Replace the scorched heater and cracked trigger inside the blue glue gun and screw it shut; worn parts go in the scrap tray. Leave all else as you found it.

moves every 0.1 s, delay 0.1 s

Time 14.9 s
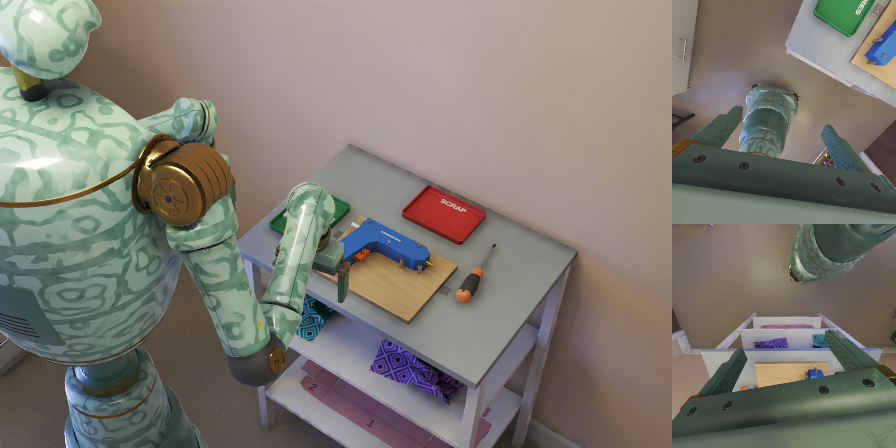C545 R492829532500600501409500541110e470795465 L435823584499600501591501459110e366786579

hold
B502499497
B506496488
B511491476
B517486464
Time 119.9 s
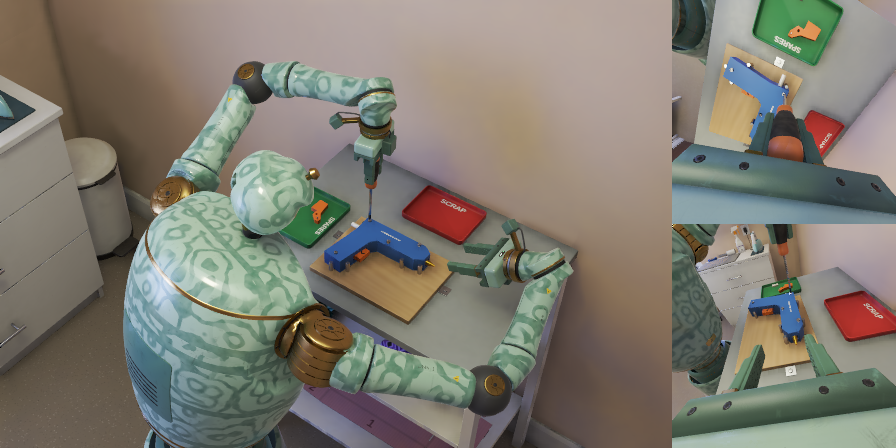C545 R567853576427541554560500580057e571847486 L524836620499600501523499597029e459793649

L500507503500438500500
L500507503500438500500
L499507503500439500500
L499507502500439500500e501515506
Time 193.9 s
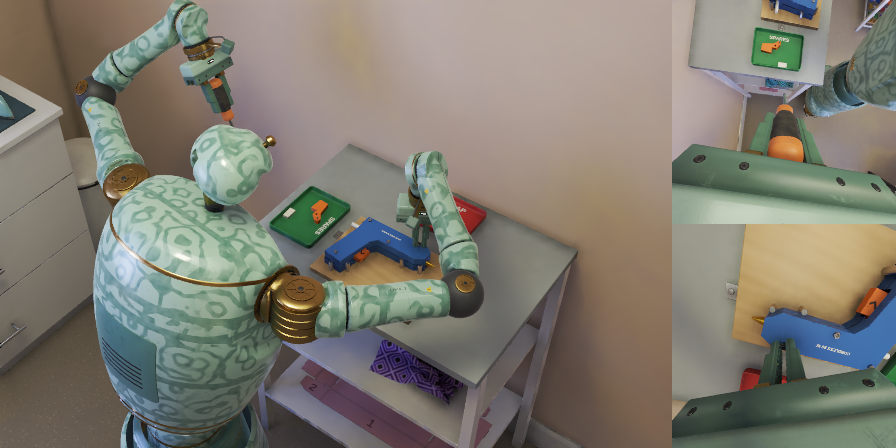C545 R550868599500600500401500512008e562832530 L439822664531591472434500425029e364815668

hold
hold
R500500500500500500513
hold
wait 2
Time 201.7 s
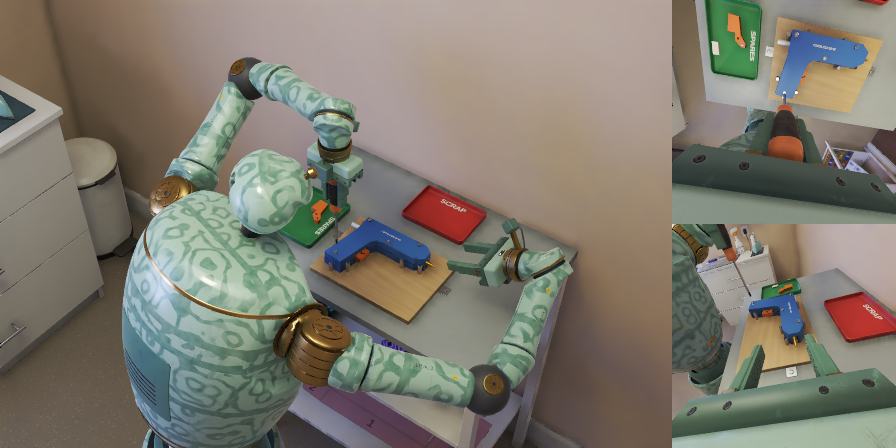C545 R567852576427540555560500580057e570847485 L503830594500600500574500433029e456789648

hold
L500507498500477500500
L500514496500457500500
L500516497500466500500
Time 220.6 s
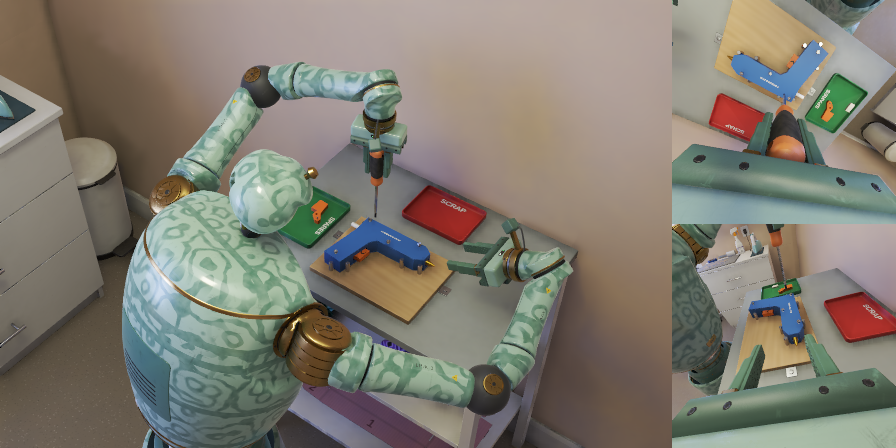C545 R567852576427541555560500580057e570847485 L527829614500600500416500554031e463792644

L506498487500558499500
L506499487500557499500
L505499488500557500500
L505500488500558500500
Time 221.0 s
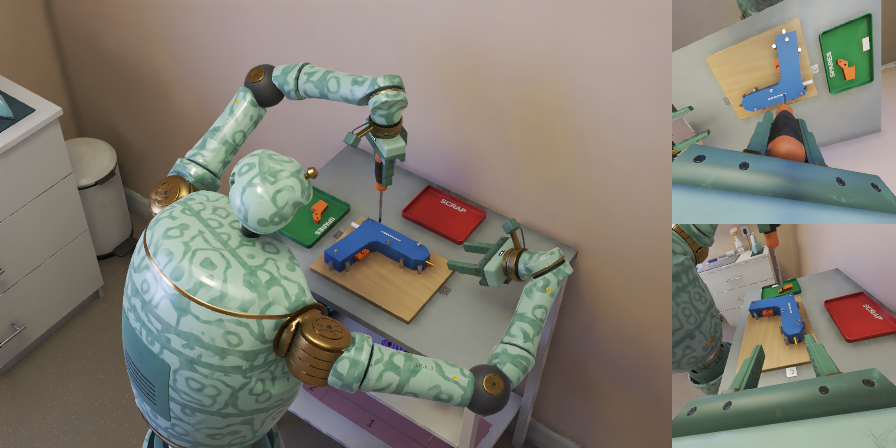C545 R567852576427541555560500580057e570847485 L530829609500600500483500599031e466789640

L504500489500558499500
L504501490500557499500
L503501492500557499500e505499495
L503501493500558500500e505500495
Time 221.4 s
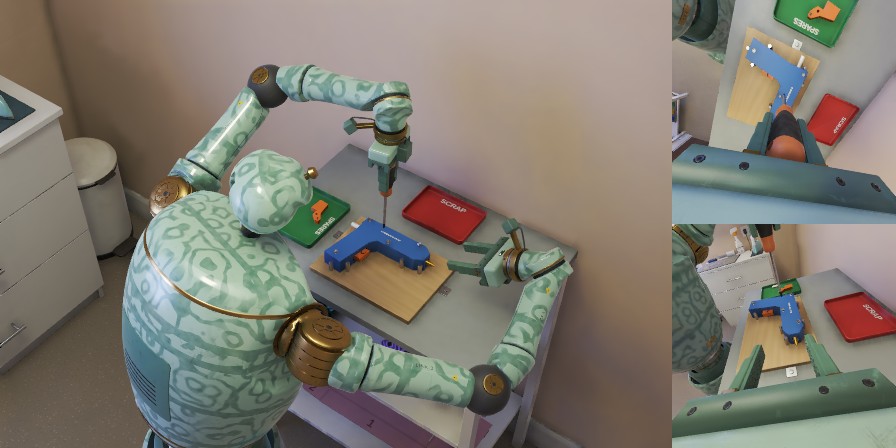C545 R567852576427541555560500580057e570847485 L532829605500600500562500579031e468787637

L502501494500558500500
L502501495500557500500
L501501497500557499500
L500502499500554499500
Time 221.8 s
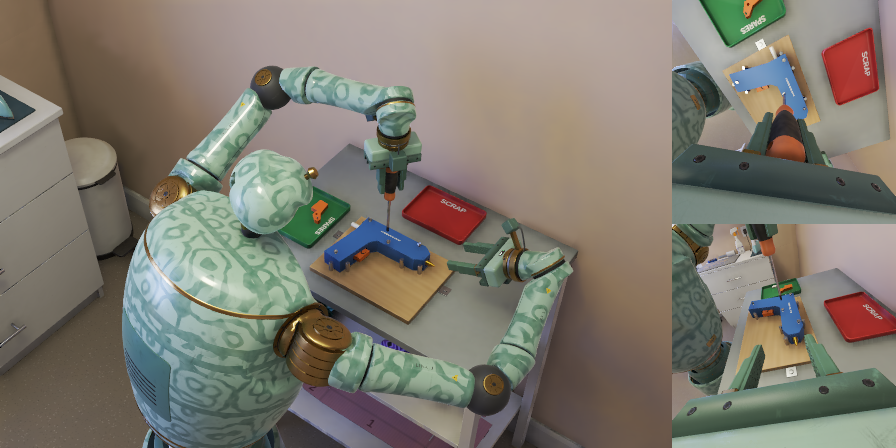C545 R567852576427541555560500580057e570847485 L533830602500600500600500507031e469786635

L499501500500535500500
hold
L499499499500502500500
hold
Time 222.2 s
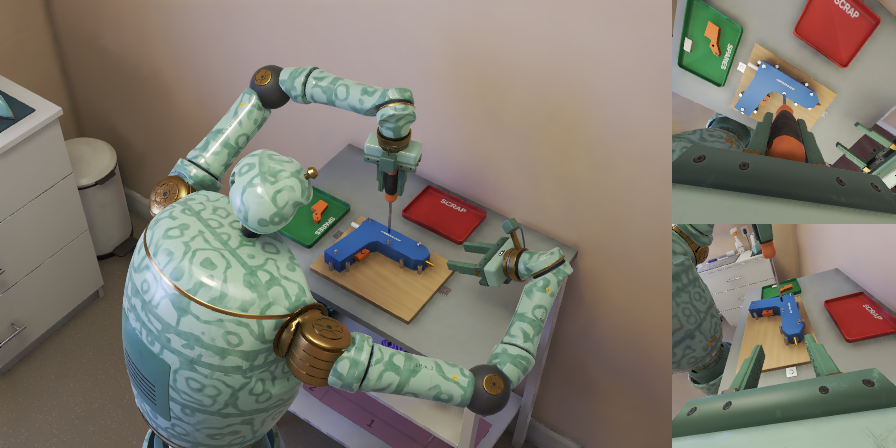C545 R567852576427541555560500580057e570847485 L533831602500600500594500466031e469786635

L499499500500497500500
L500501499500480500500
L501502499500461500500
L501503499500451500500
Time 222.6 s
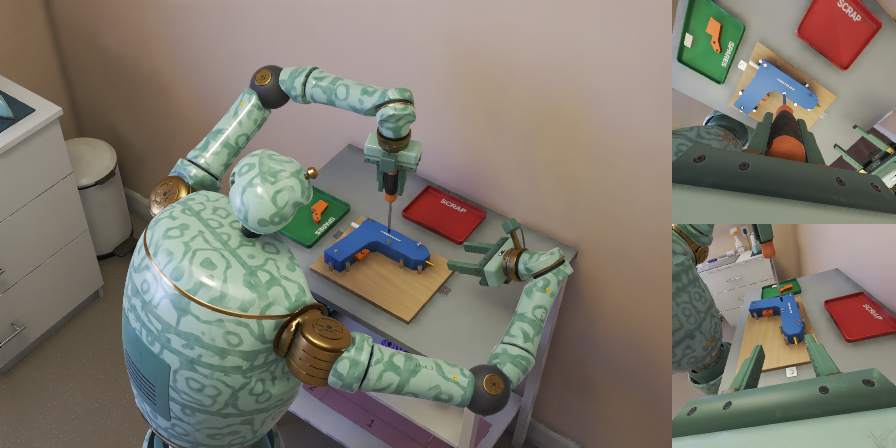C545 R567852576427541555560500580057e570847485 L533831602500600500599500484031e469787635

L501503499500449500500
L500503499500449500500
L500503499500450500500
L500503500500450500500e504507502
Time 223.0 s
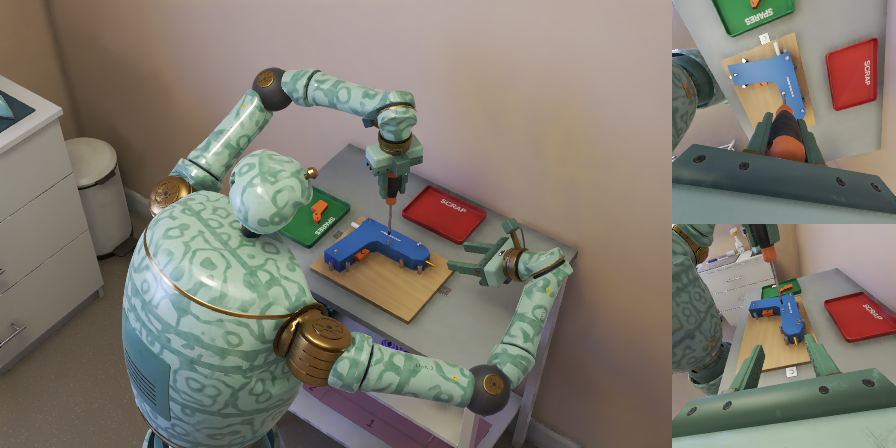C545 R567852576427541555560500580057e570847485 L533833602500600500584500555031e470789636

L500503500500449500500
L500503500500449501500
L500503500500452501500
L500506500500469500500
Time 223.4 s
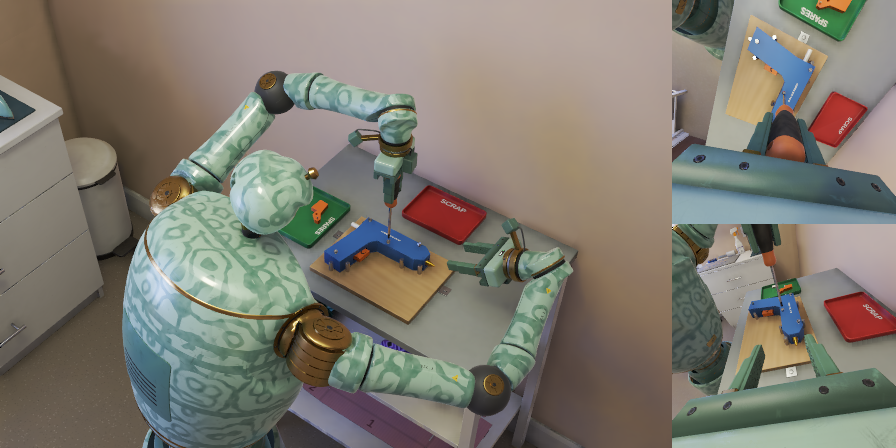C545 R567852576427541555560500580057e570847485 L534834602500600500526500597031e471791637

L499510500500491500500
L499508500500515500500
L499504499500533500500
L499503499500541500500
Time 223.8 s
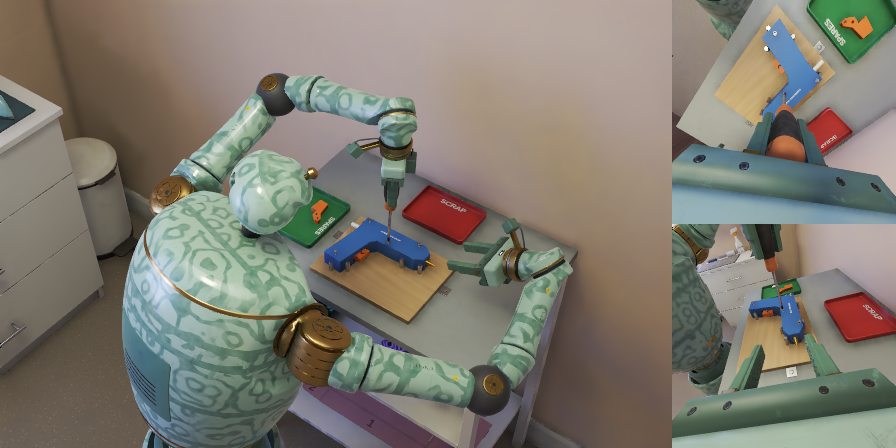C545 R567852576427541555560500580057e570847485 L534836602500600500523500597031e471792638

L499503499500543500500
L498503499500544500500
L498504499500541500500
L499504500500526500500
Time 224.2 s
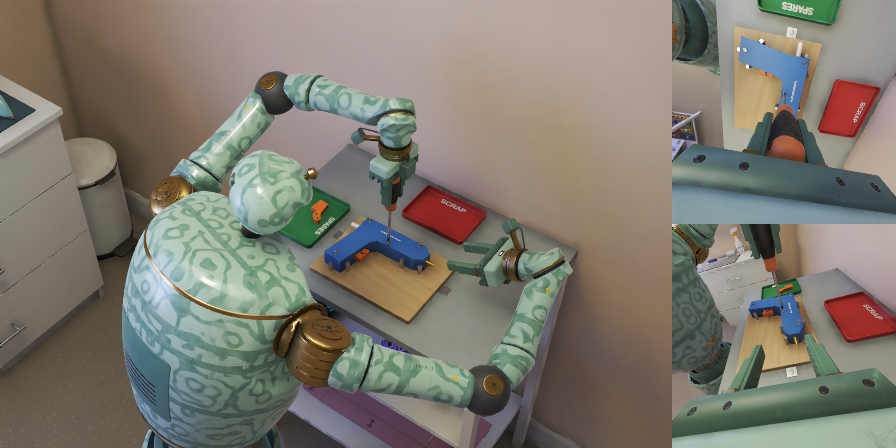C545 R567852576427541555560500580057e570847485 L533836601500600500575500567031e470791637

L499503500500511500500
hold
hold
L500503501500481501500
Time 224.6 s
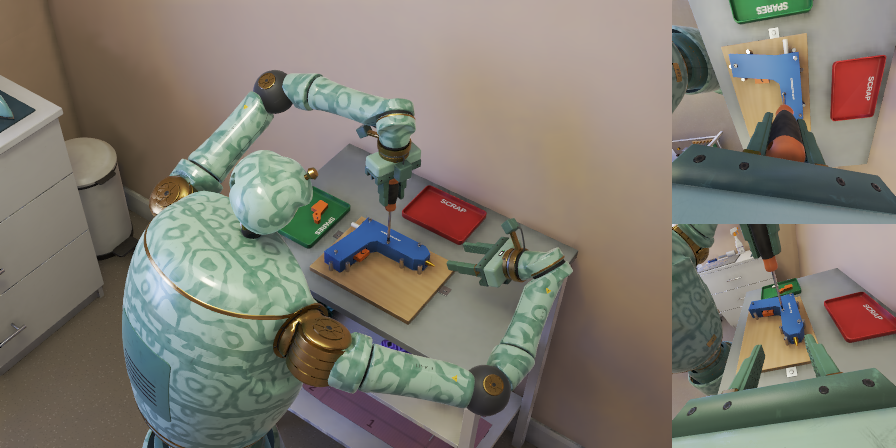C545 R567852576427541555560500580057e570847485 L533836601501600500584500554031e470790637

L501503501500462501500e504508502
L501503501500453501500
L500503501500455500500
L500503501500471500500
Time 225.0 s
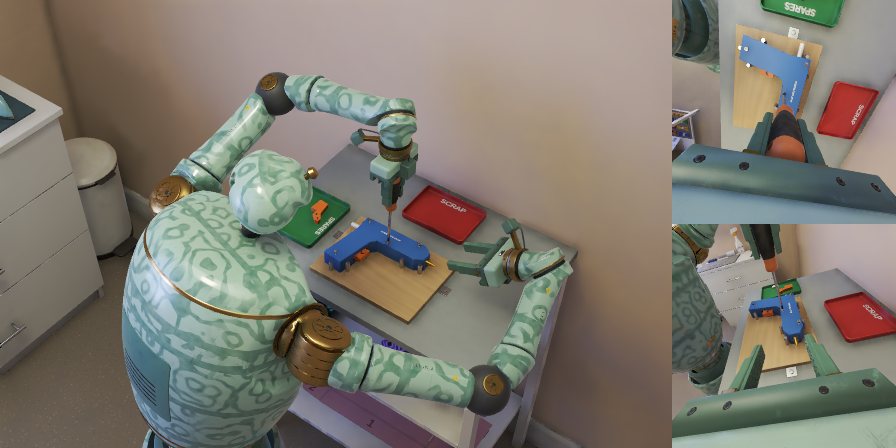C545 R567852576427541555560500580057e570847485 L534836602500600500546500589031e471793638

L500503501500488500500
hold
hold
L500503501500481500500
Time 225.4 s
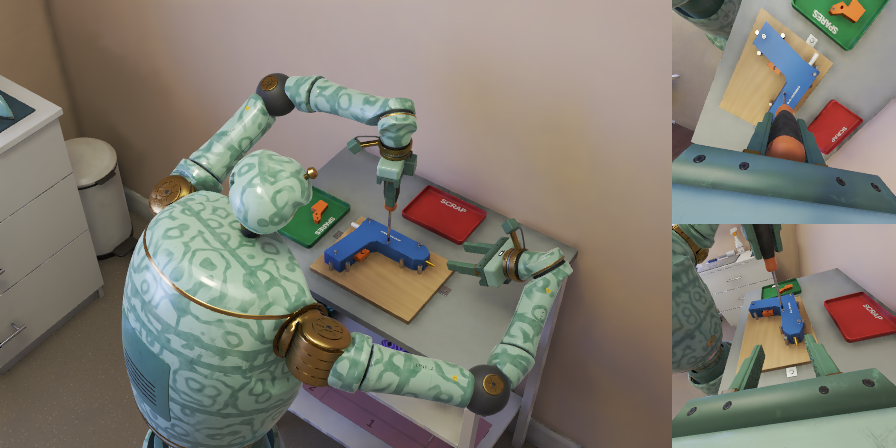C545 R567852576427541555560500580057e570847485 L534836602500600500529500596031e471793638

L500503501500465501500
L500503501500472501500
hold
hold
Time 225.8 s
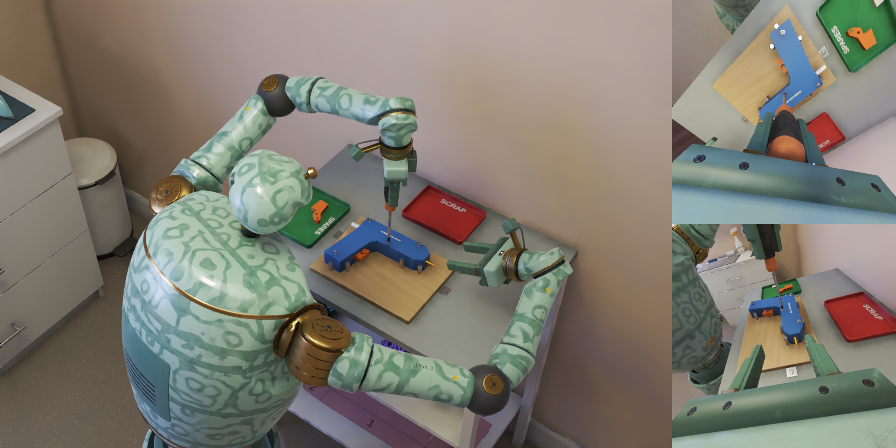C545 R567852576427541555560500580057e570847485 L534836602500600500496500600031e472794638

hold
L499503501500476500500
L499503501501456500500
L499503501500465500500
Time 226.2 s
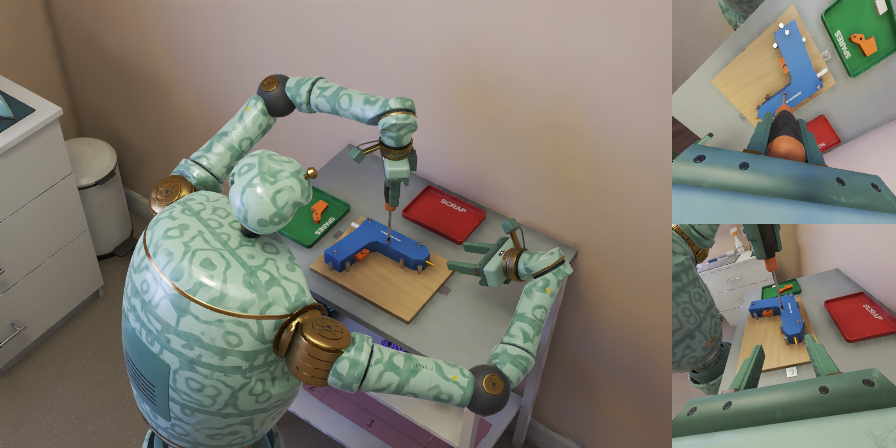C545 R567852576427541555560500580057e570847485 L534836602500600500474500596031e472794639

L499503501500486501500
hold
L500503500
hold
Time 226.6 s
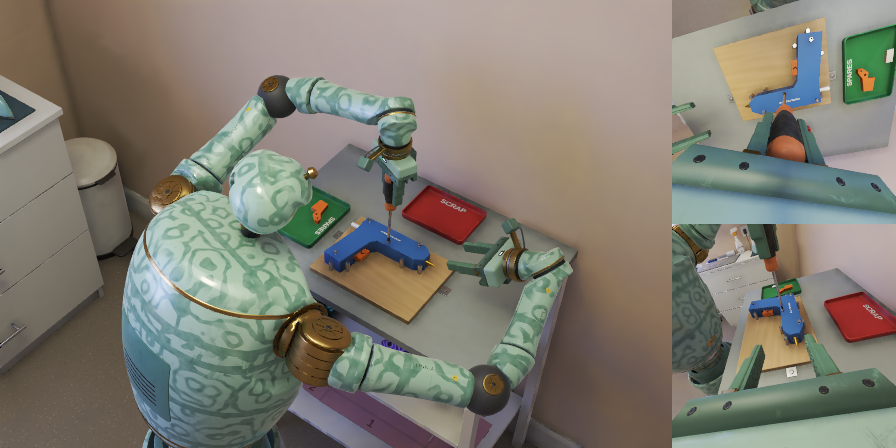C545 R567852576427541555560500580057e570847485 L534836603500600500454500589031e472795639

L499503500500496500500
L499503501500477500500
L498503501500457500500
L498503501500446501500e502511504
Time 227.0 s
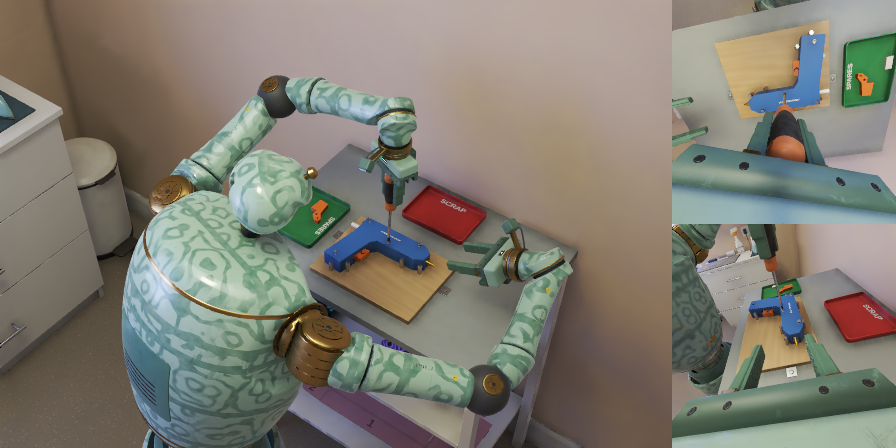C545 R567852576427541555560500580057e570847485 L534836603500600500436500576031e472796639

L498503501500443501500
L498503501500442501500
L498503500500442501500
L498503500500442501500
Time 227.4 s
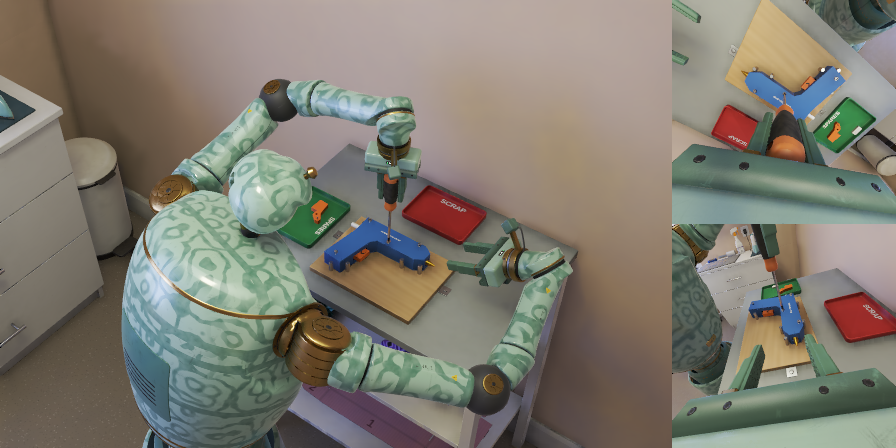C545 R567852576427541555560500580057e570847485 L533836603500600500400500505031e473799640

L498503500500446500500
L499503500500466500500
L500503500500487500500
hold
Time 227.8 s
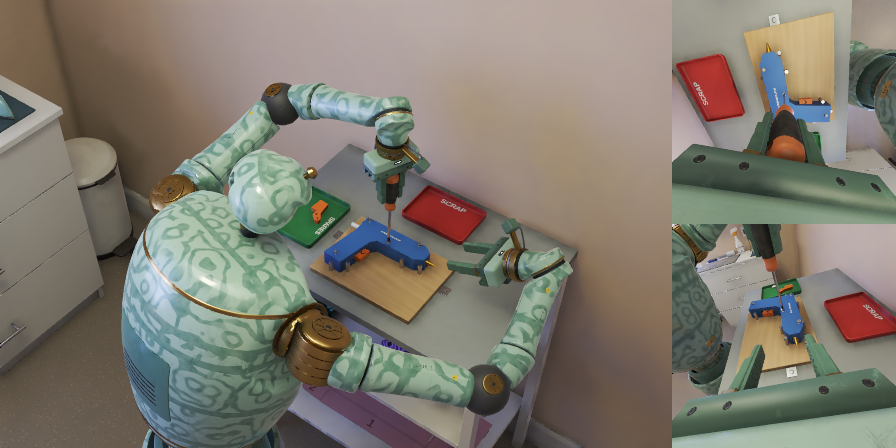C545 R567852576427541555560500580057e570847485 L532837603500600500415500447031e473801641

hold
L500499500500500500500
L500495500
L500491500
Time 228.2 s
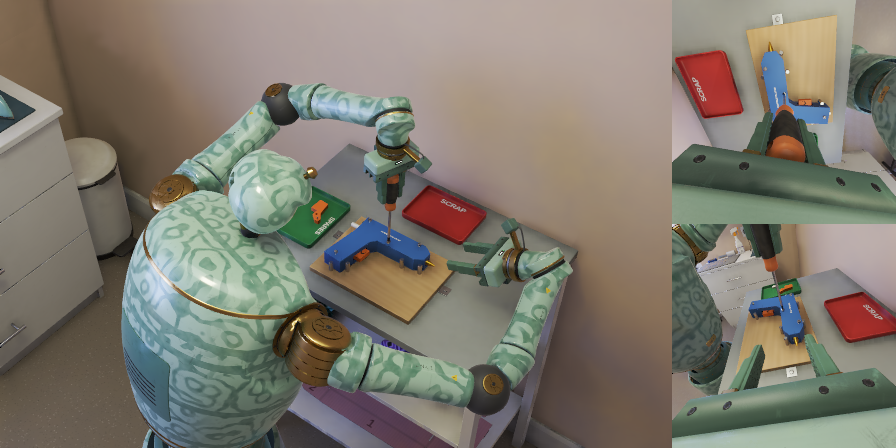C545 R567853576427541555560500580057e570847485 L533836603500600500416500446031e474801640

L499489500500504499500
L500489500500524500500
L503489500500545500500e499488494
L511489498500556499500e505487489
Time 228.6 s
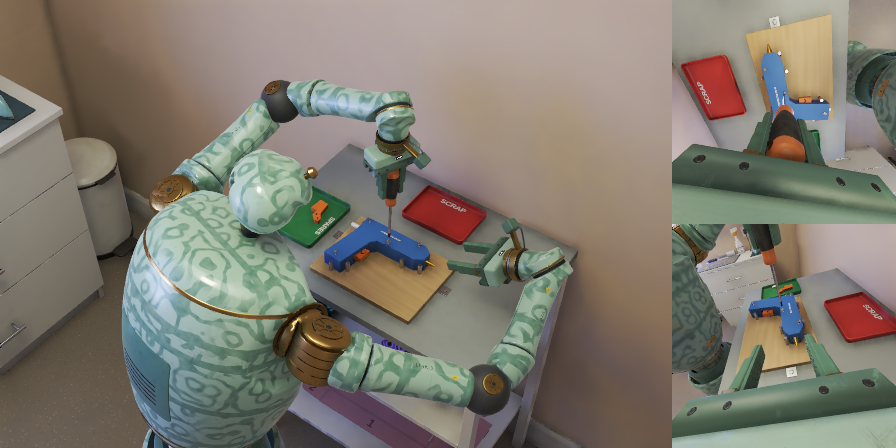C545 R567852576427541555560500580057e570847485 L533832603500600500406500466031e473796639

L518490496500558499500
L525492495500558499500
L530496494500559499500
L529500494500559499500
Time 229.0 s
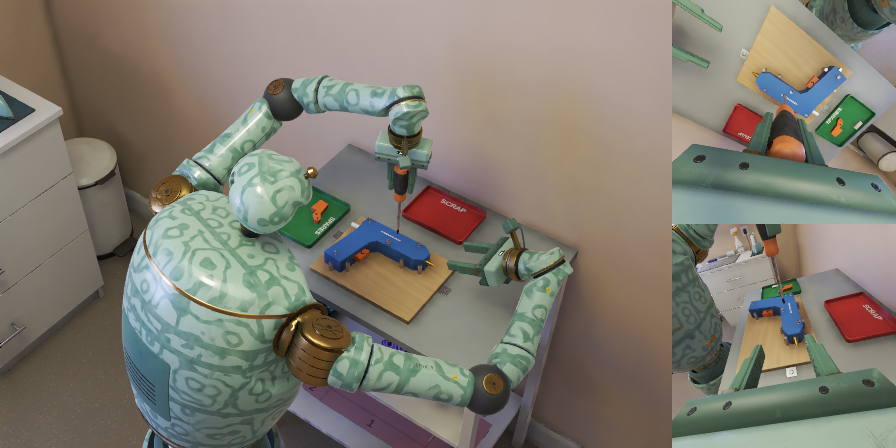C545 R567852576427541555560500580057e570847485 L541829602500600500412500547031e478791629

L525502495500559498500
L516504497500559498500
L508504498500555499500
L502502499500535499500
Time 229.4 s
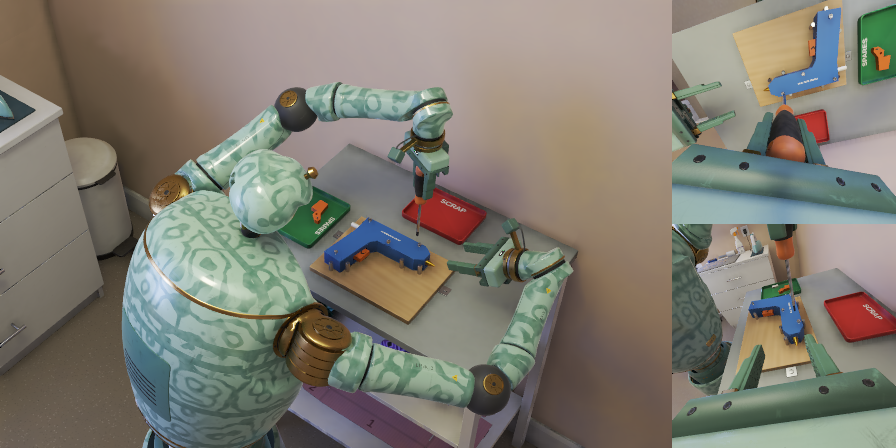C545 R567852576427541555560500580057e570847485 L550830600500600500477500597031e483791621

L500500499500514500500
L499500500500502500500
hold
hold
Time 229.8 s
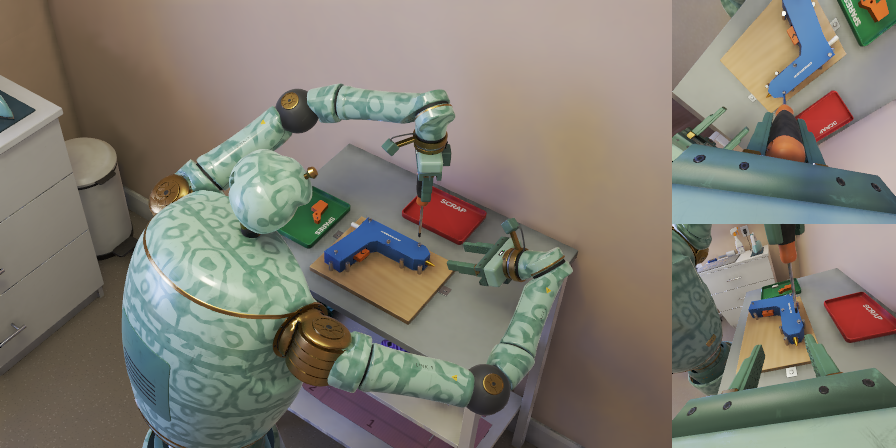C545 R567852576427541555560500580057e570847485 L551831600500600500498500600031e483791621

L499503500500482500500
L500506501500463500500
L500509502500455501500
L500509502500458501500e503512506
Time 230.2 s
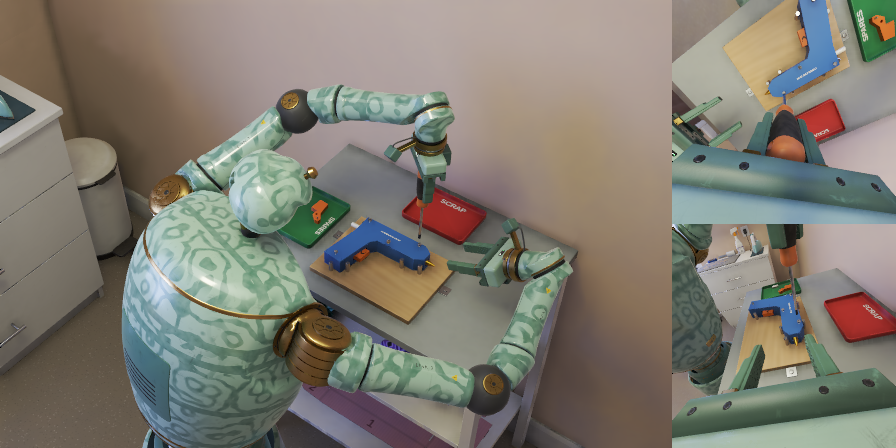C545 R567852576427541555560500580057e570847485 L551833600500600500465500594031e483793622

L500510501500473500500e501512505
L500511500500492500500
L499507499500515500500
L499503499500533500500
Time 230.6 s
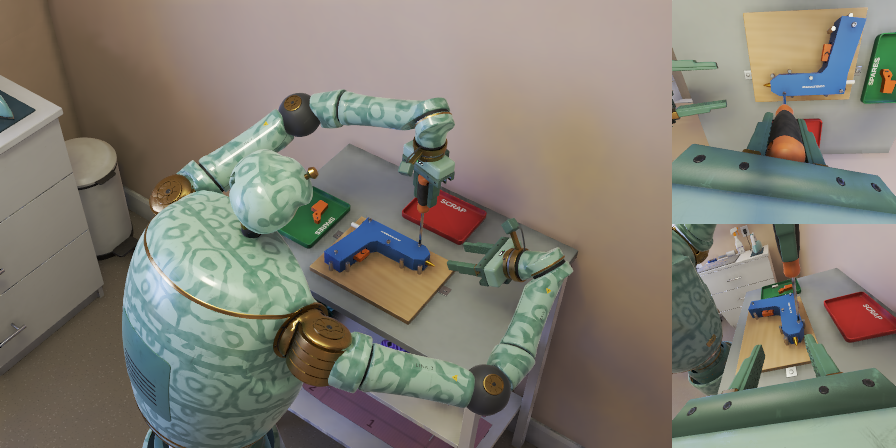C545 R567852576427541555560500580057e570847485 L551836601500600500440500580031e483796624

L500503499500542500500
L500503498500543500500
L499503498501543500500
L499503498501541500500
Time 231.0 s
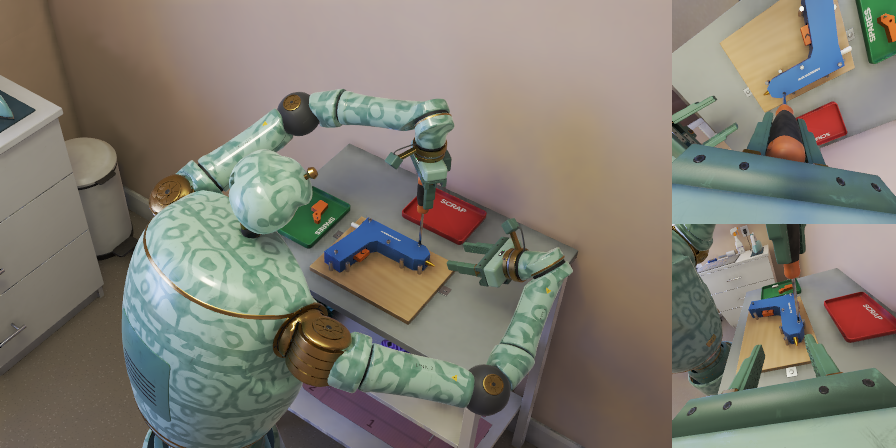C545 R567852576427541555560500580057e570847485 L551836600501600500493500600031e483794623

L499503499500527501500
L500503500500511501500
hold
hold
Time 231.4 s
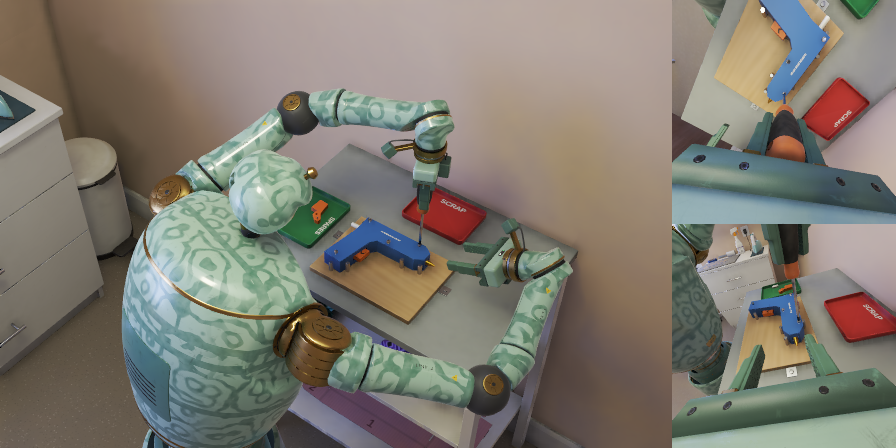C545 R567852576427541555560500580057e570847485 L551836600500600500524500597031e483794623

L499503501500481500500
L499503502500462501500
L499503502500453501500
L499503501501455501500
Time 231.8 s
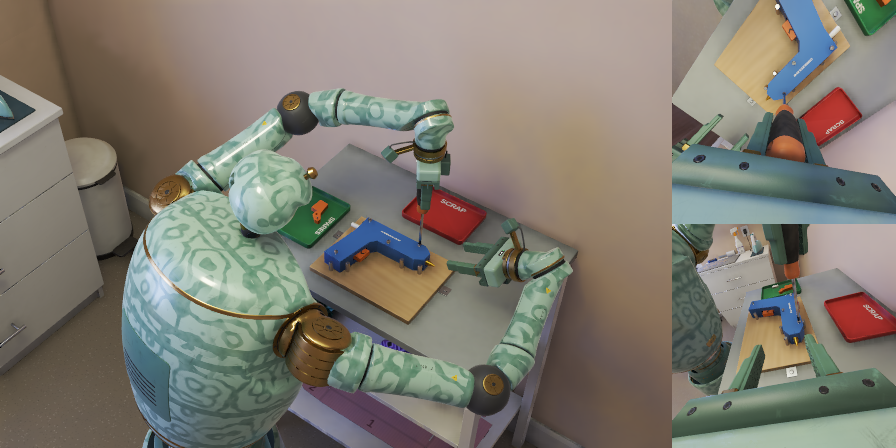C545 R567852576427541555560500580057e570847485 L551836600501600499489501599031e483794623

L499503501501471501500
hold
L500503500500498501500
hold
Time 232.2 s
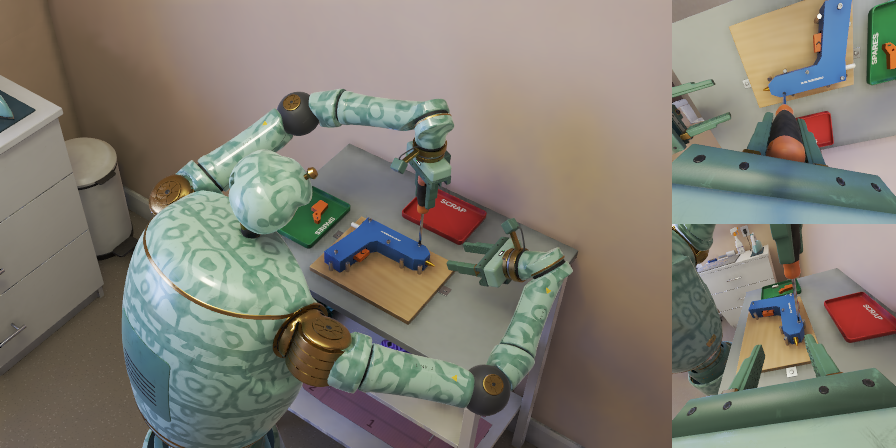C545 R567852576427541555560500580057e570847485 L551836600500600500457500590031e483795623

L499503500
L499503500500497500500
Re500500500 L499503501500481500500e501506504
L499503501500467501500
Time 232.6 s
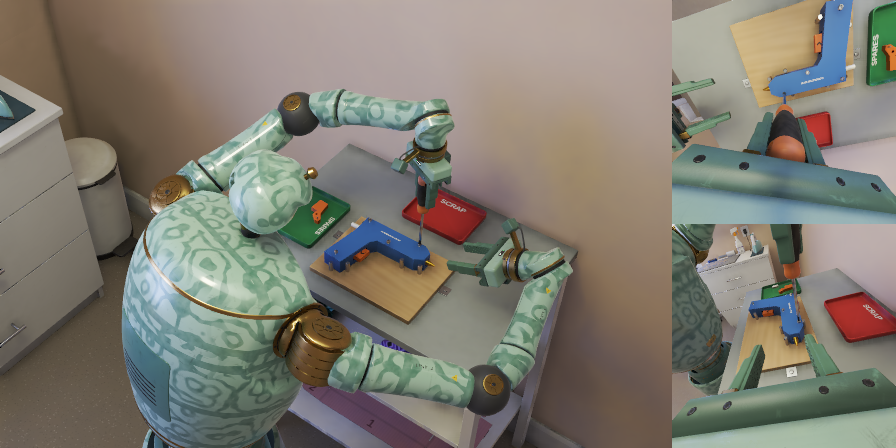C545 R567852576427541555560500580057e570847485 L551836601501600500452500588031e483795624

L499503501500473501500
hold
hold
hold
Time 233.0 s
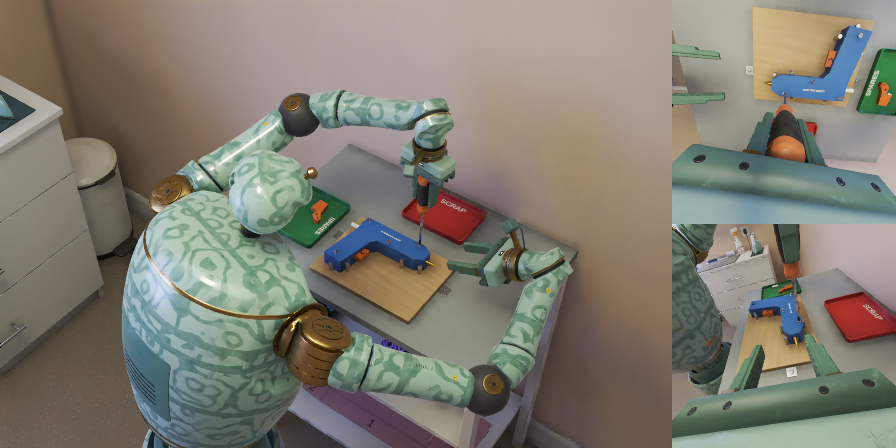C545 R567852576427541555560500580057e570847485 L551836601500600500428501569031e483796624

L499503500500476501500
L498503500500456501500
L498503500500465501500
L499503500500486500500
